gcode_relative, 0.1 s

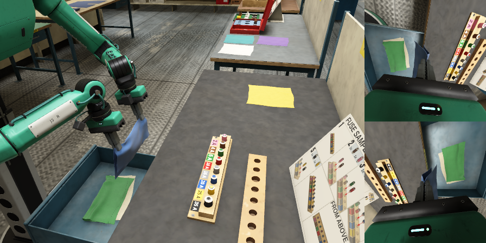R 521 -103 995, 25 -1 -97, -97 5 -25, 2. L 530 96 991, 27 -1 -96, 96 -6 27, 2. Base. Camera 911 -762 1555, -20 82 -54, 97 22 -3

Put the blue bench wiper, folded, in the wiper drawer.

T1 G91 G1 X0.0 Y-0.4 Z0.0 A0.0 B0.0 C0.0 S1.7
T2 G91 G1 X0.0 Y-0.3 Z0.1 A0.0 B0.0 C0.0 S0.0
M100 (base) -4.9 -14.7 0.2
